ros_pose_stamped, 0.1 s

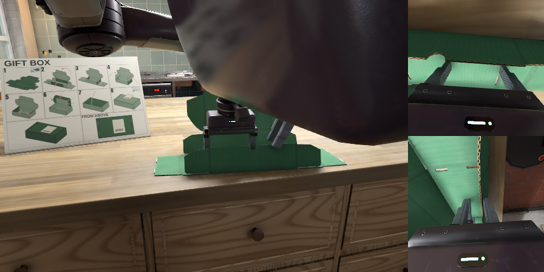R 415 -167 68, 15 35 -92, -97 24 -6, 30. L 471 -71 16, 11 -3 -99, 23 97 0, 99. Base. Camera -106 181 268, 91 -29 -30, -31 -95 -2
right_pose: {position: {x: 0.4148, y: -0.1675, z: 0.0680}, orientation: {x: -0.608, y: 0.769, z: 0.094, w: 0.172}}
right_gripper: {position: 0.0297}
left_pose: {position: {x: 0.4706, y: -0.0711, z: 0.0156}, orientation: {x: 0.114, y: 0.992, z: -0.006, w: 0.057}}
left_gripper: {position: 0.0992}
base: {forward: 0.0000, left: 0.0000, turn_left: 0.000}

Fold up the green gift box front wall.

right_pose: {position: {x: 0.3782, y: -0.1758, z: 0.0804}, orientation: {x: -0.568, y: 0.802, z: 0.101, w: 0.154}}
right_gripper: {position: 0.0088}
left_pose: {position: {x: 0.4678, y: -0.0701, z: -0.0001}, orientation: {x: 0.115, y: 0.992, z: -0.008, w: 0.053}}
left_gripper: {position: 0.0990}
